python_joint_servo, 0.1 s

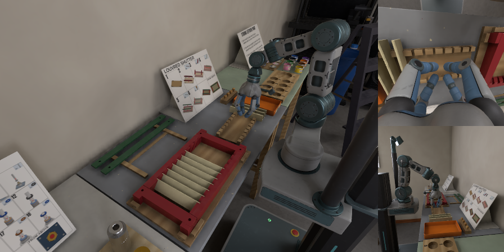R joints 85 -69 0 128 -19 53 -46, 353 -169 95, 1 20 -98, 71 69 15, 24, tips 0 -21 158, 22 0 157, 0 22 157, -21 0 157. Torso joints 582. Base. Camera 84 774 696, 43 -68 -59, -84 -54 1
arm.servo_j([1.492, -1.207, 0.003, 2.227, -0.335, 0.932, -0.801])
arm.gripper.move(0.024)
arm.move_thumb(0.000, -0.021, 0.158)
arm.move_index(0.022, 0.000, 0.157)
arm.move_middle(0.000, 0.022, 0.157)
arm.move_ring(-0.021, 0.000, 0.157)
torso.move(0.582)
base.move(0.000, 0.000, 0.000)

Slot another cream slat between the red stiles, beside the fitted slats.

arm.servo_j([1.592, -1.298, 0.066, 2.132, -0.153, 0.956, -0.962])
arm.move_ring(-0.022, 0.000, 0.157)
base.move(0.000, 0.000, -0.001)
